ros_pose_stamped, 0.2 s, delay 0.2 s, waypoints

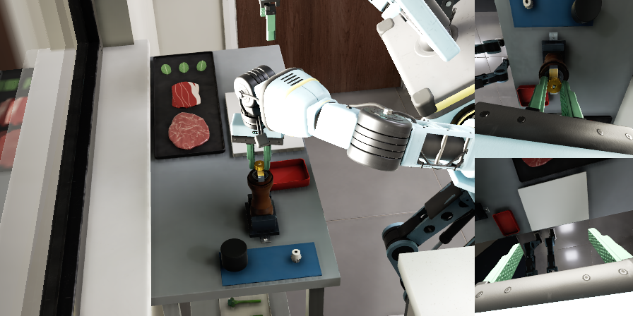R 465 -247 318, 1 0 -100, 0 -100 0, 110. L 536 122 181, 0 -1 -100, 97 -25 0, 22. Camera 656 1341 1235, -4 -76 -65, -99 10 -5
right_pose: {position: {x: 0.4654, y: -0.2474, z: 0.3180}, orientation: {x: -1.000, y: 0.001, z: -0.005, w: 0.002}}
right_gripper: {position: 0.1100}
left_pose: {position: {x: 0.5364, y: 0.1223, z: 0.1806}, orientation: {x: 0.790, y: 0.613, z: -0.002, w: 0.002}}
left_gripper: {position: 0.0222}

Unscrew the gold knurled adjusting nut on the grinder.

right_pose: {position: {x: 0.4653, y: -0.2467, z: 0.3185}, orientation: {x: -1.000, y: 0.001, z: 0.000, w: 0.000}}
left_pose: {position: {x: 0.5359, y: 0.1226, z: 0.1803}, orientation: {x: 0.665, y: 0.747, z: -0.003, w: 0.001}}
left_gripper: {position: 0.0332}
